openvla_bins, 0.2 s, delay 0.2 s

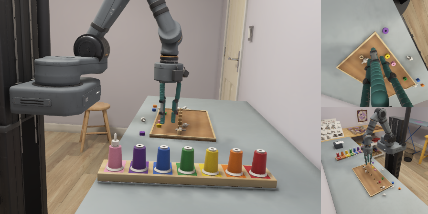R 21 41 1086, -4 98 21, -100 -5 3, 34. Base. Camera 335, 5 -97 -22

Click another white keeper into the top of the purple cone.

128 128 128 128 128 128 69 128 128 128
